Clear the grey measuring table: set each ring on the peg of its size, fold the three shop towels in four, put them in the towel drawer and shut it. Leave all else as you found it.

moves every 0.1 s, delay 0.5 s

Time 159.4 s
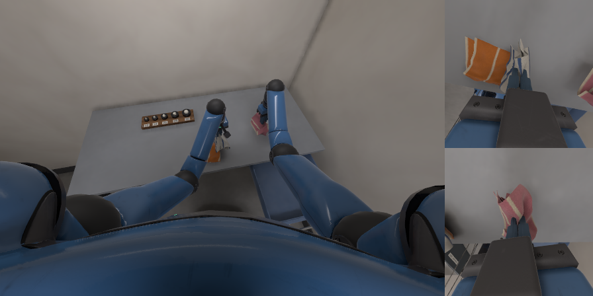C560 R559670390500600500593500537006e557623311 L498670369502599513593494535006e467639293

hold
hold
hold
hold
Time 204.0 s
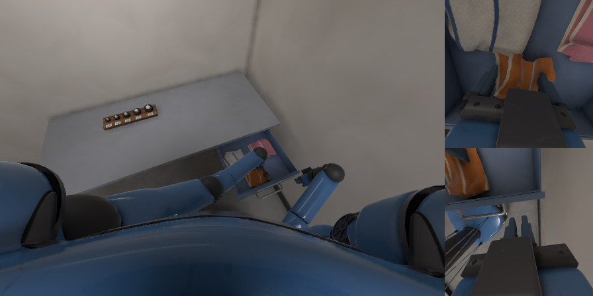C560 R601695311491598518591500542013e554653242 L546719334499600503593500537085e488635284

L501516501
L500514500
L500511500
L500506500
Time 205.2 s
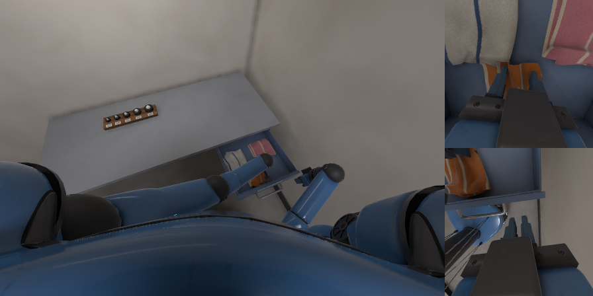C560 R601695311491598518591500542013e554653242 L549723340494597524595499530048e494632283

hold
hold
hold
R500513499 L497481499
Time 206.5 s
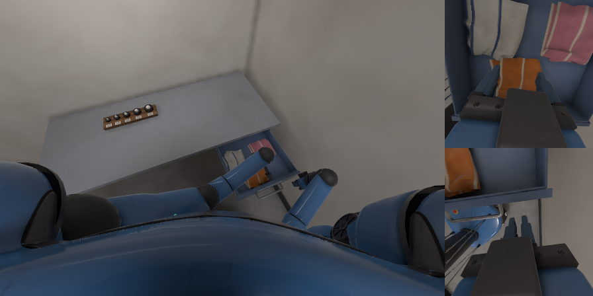C560 R602708310491598518591500542013e553653241 L544702338494597523595498533078e484641277

L444497503500507501500
R500500500 L445497504500507501500
L446498504500507501500
L445498503500507501500
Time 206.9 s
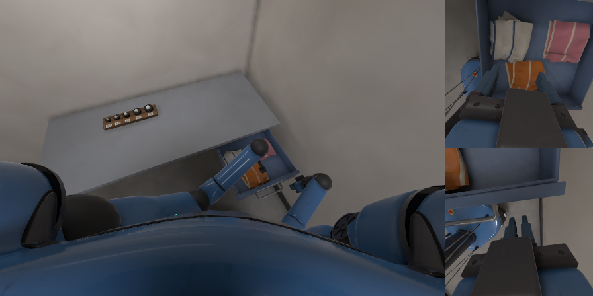C560 R602716309491598518591500542013e552653240 L531686339495597524596499527081e475645273

L445497503501506501500
L445497503501506501500
L445498504500507501500
L446498504500507500500
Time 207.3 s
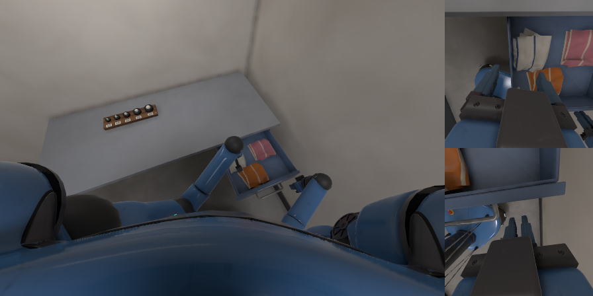C560 R602716309491598518591500542013e553653240 L507684340497597525599499517081e461650266

L446497503501507501500
L448497503501506501500
L467499502500504501500
L488499501
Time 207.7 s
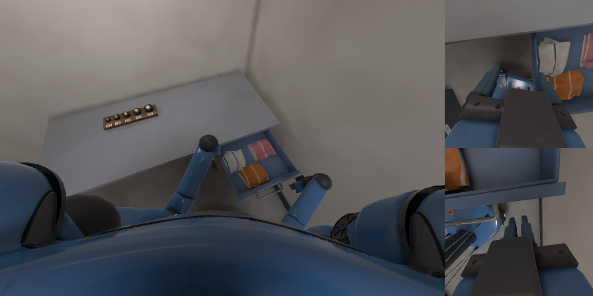C560 R602716309491598518591500542013e553653240 L483683342499597526600499506081e452653258

hold
hold
R497500509502500501500
R493500517503500501500
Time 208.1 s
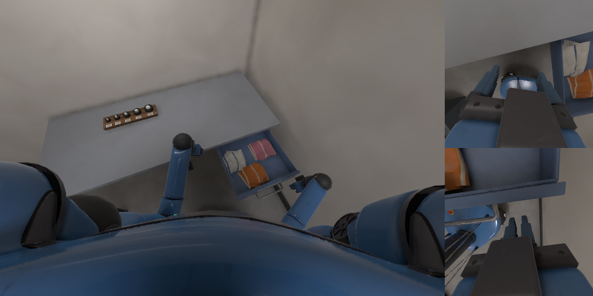C560 R602716309491598518591500542013e553653240 L459682343502597526600499496081e448653254

R491500520503500501500
R491500520503500502500
R491499523504500502500
R489499528506500502500
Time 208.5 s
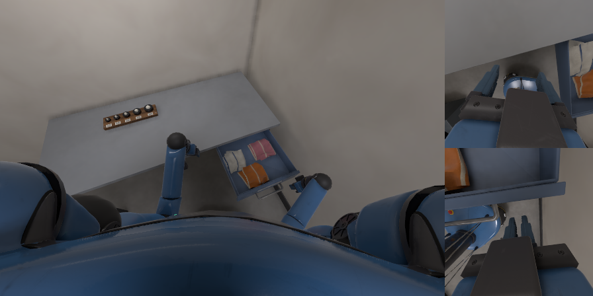C560 R602716309491598518591500542013e552653240 L456682344502597526600500494081e448653254

R487499535507500503500 L500500500
R484499540508500504500
R483499541508500504500
R483499541509500504500
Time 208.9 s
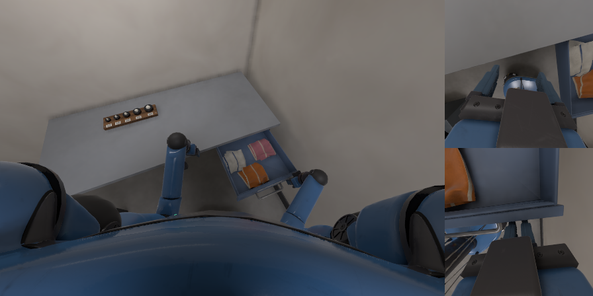C560 R599716317489597523591500542013e555653242 L457682344501597526600500494081e448653254

R484499541509499504500
R484499540508500504500
R484499540508500503500
R484499541509500503500
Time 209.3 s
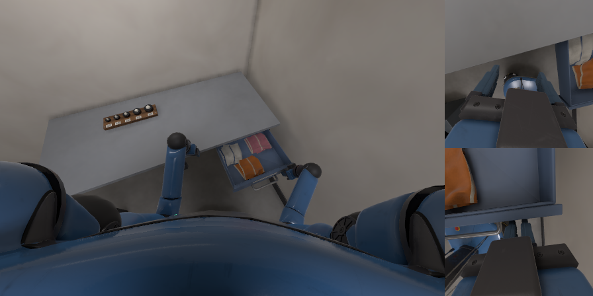C560 R593716332485594532591500542013e558653247 L456682344501597526600500494081e448653254

R484499541509500504500
R484499540508500504500
R484499539508500503500
R485499537507500503500
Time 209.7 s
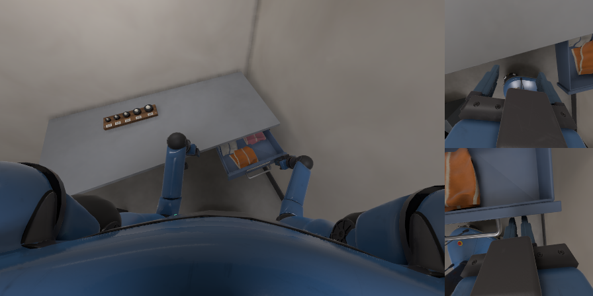C560 R586716350479588543591500542013e561652255 L456682344501597526600500494081e448653254

R486499533506500503500
R488499530505500502500
R488499529505500502500
R489499528504500502500
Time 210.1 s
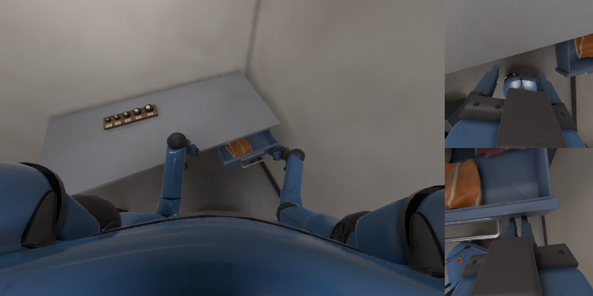C560 R579716368475580554591500542013e564650264 L456682344501597526600500494081e448653254

R493499517
R498499505501500500500
hold
R500500499
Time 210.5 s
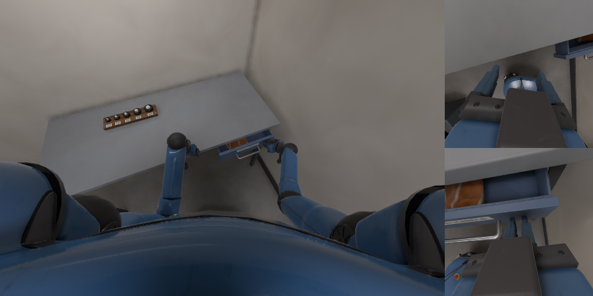C560 R572716383472574561591500542013e565647275 L456682344501597526600500494081e448653254

R500500500
R499500502
R498500504
R497500505
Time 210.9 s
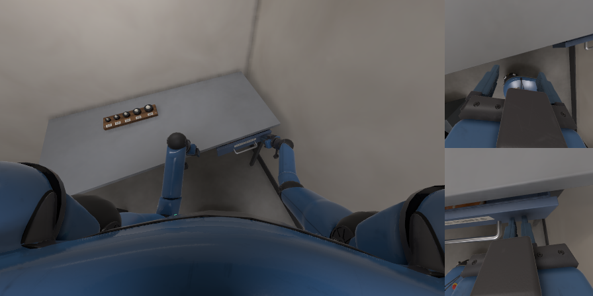C560 R569716390470571564591500542013e566644281 L456682343501597526600500494081e448653253

R497500506
R497500506
R497500506
R498499506
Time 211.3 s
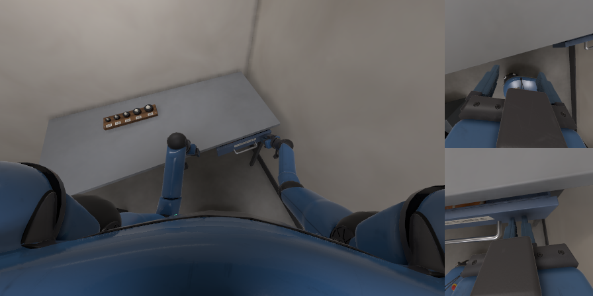C560 R569716391470571564591500542013e566644282 L456682344501597526600500494081e448653254

R498499505
R498500505
R498500505
R498499505
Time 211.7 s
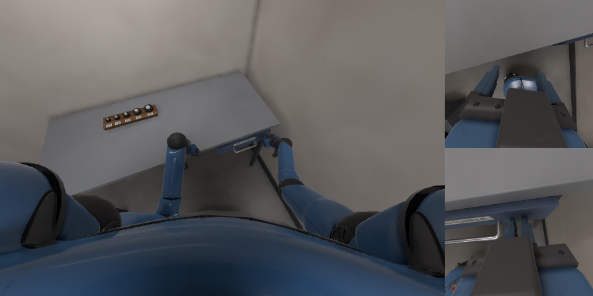C560 R568716393470571564591500542014e566642285 L456682344501597526600500494081e448653254

R498500505
R497500506
R497500508
R500501501
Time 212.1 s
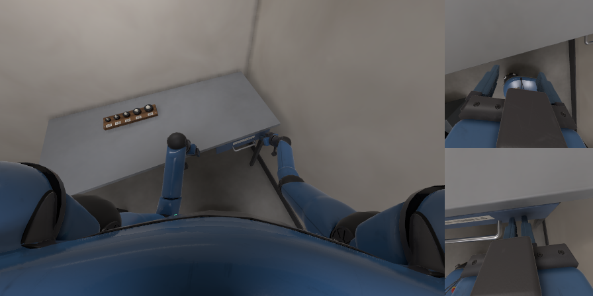C560 R567716395470571564591500542013e567641287 L456682343501597526600500494081e448653254

hold
hold
hold
hold
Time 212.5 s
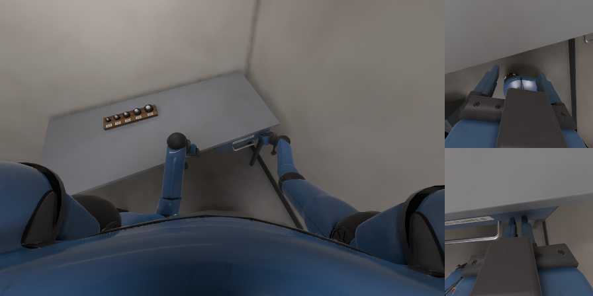C560 R567716397470571564591500542013e567639291 L456682344501597526600500494081e448653255

R499500502
R499499500
R504494487500499500500
R511488471500499500540
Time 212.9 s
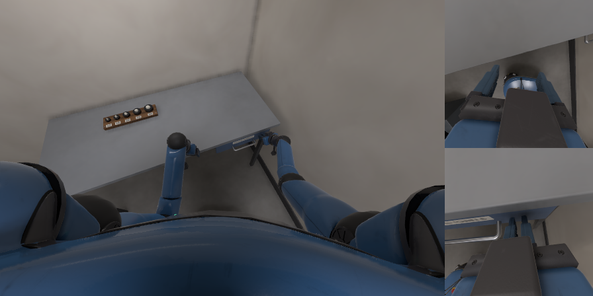C560 R567716396471571564591500542013e567640289 L456682344501597526600500494081e448653254

R515483463498500499540
R514479463496500498540
R514477465494500498540
R514476466492500497540
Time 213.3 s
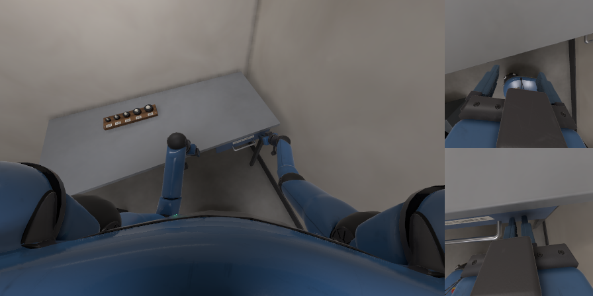C560 R567716396471571564591500542014e566640289 L456682344501597526600500494081e448653254

R514476467492499497530
R513477468493499497500
R508485479495500498500
R503495491
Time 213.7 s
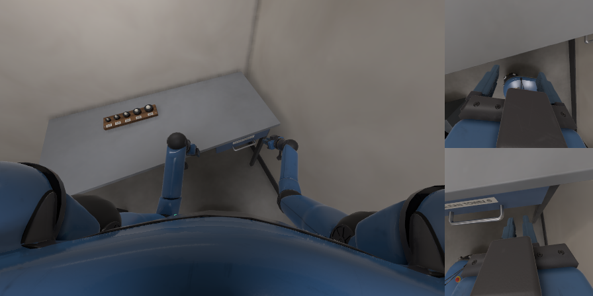C560 R572709383471573562590499543026e565648273 L456682344501597526600500494081e448653254

hold
hold
hold
R500499500
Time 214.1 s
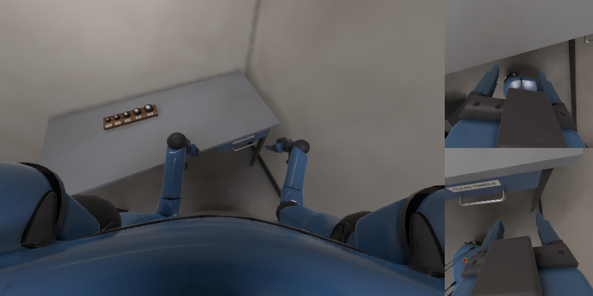C560 R578699368474581553590500543070e563651263 L456682343501597526600500494081e448653253

hold
hold
hold
hold
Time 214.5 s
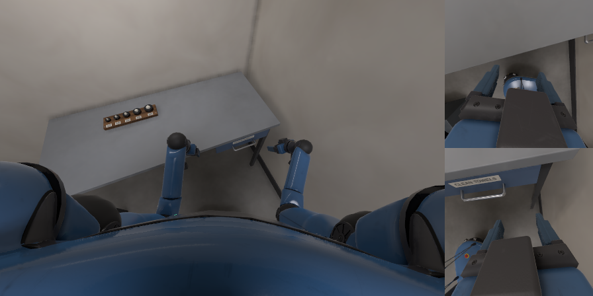C560 R579697366475582552590500543070e563651262 L456682344501597526600500494081e448653254

hold
R500500499
hold
hold
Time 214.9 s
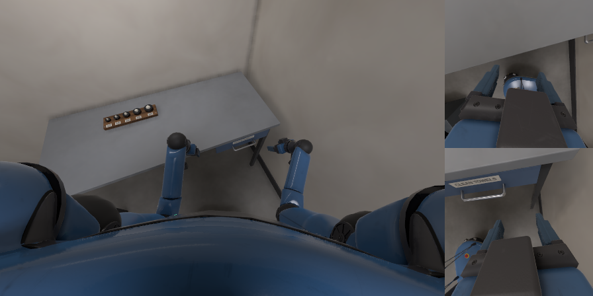C560 R579697366475582552590500543070e563651262 L456682344501597526600500494081e448653254

hold
hold
hold
hold
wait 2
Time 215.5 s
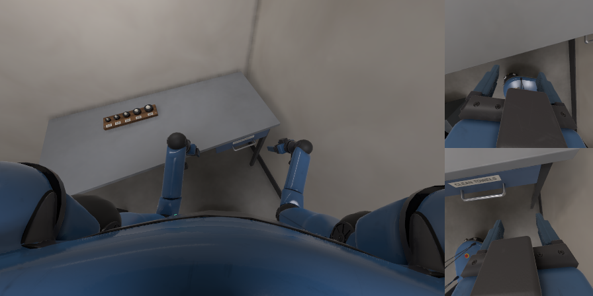C560 R579697366475582552590500543070e563651262 L456682344501597526600500494081e448653254

hold
hold
hold
hold
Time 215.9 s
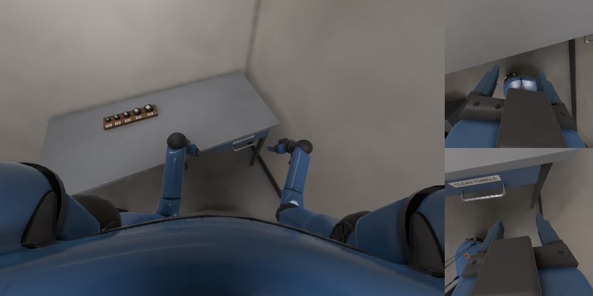C560 R579697366475582552590500543070e563651262 L456682344501597526600500494081e448653254

hold
hold
hold
hold
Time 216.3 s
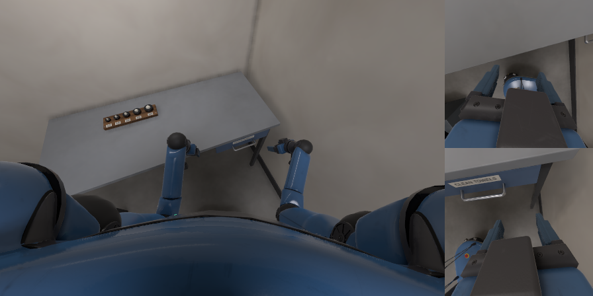C560 R579697366475582552590500543070e563651262 L456682344501597526600500494081e448653254

done
